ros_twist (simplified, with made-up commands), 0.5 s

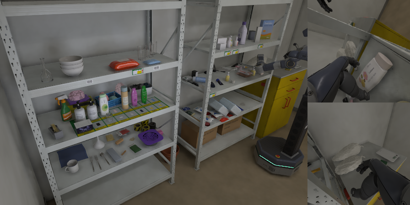R 415 -349 209, 51 36 -78, 58 -81 1, 53, tips 15 13 124, 24 81 125, 6 81 126, -10 40 66, -22 39 59. L 590 -68 66, 50 -4 -87, 7 100 0, 90, tips 15 6 124, 24 -99 125, 6 -99 126, -10 -40 66, -21 -39 60. Base. Camera -880 2465 942, 74 -48 -47, -54 -84 0

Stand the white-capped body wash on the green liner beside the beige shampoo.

right_twist: {linear: {x: 0.000, y: 0.000, z: 0.000}, angular: {x: 0.00, y: 0.00, z: 0.00}}
right_gripper: {position: 0.053}
right_thumb: {thumb_x: 0.000, thumb_y: 0.000, thumb_z: 0.000}
right_index: {index_x: 0.000, index_y: 0.000, index_z: 0.000}
right_middle: {middle_x: 0.000, middle_y: 0.000, middle_z: 0.000}
right_ring: {ring_x: 0.000, ring_y: 0.000, ring_z: 0.000}
right_little: {little_x: 0.000, little_y: 0.000, little_z: 0.000}
left_twist: {linear: {x: 0.043, y: -0.004, z: -0.075}, angular: {x: 0.00, y: 0.00, z: 0.00}}
left_gripper: {position: 0.090}
left_thumb: {thumb_x: 0.000, thumb_y: 0.000, thumb_z: 0.000}
left_index: {index_x: 0.000, index_y: 0.000, index_z: 0.000}
left_middle: {middle_x: 0.000, middle_y: 0.000, middle_z: 0.000}
left_ring: {ring_x: 0.000, ring_y: 0.000, ring_z: 0.000}
left_little: {little_x: 0.000, little_y: 0.000, little_z: 0.000}
cmd_vel: {linear: {x: 0.000, y: 0.000}, angular: {z: 0.000}}
